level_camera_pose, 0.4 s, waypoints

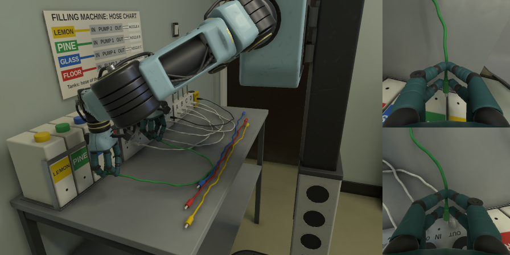R -154 405 949, 5 100 -3, -61 1 -79, 0, tips 19 -3 130, 19 6 132, -19 12 130, -19 -11 130. L -259 406 705, 5 100 -1, -14 0 -99, 0, tips 19 5 131, 19 -5 132, -19 -12 130, -19 11 130. Base. Camera 501, -2 37 93, 100 5 0
R461601487505600497439501421000t500500500i500500500m500500500r500500500 L435602426505600499486500401000t500500500i500500500m500500500r500500500 B500500500

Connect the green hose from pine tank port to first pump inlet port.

R448610483505600498459500409000t500531476i500455457m500457463r500543464 L426611430505600498460500408000t500466474i500545456m500544464r500456463
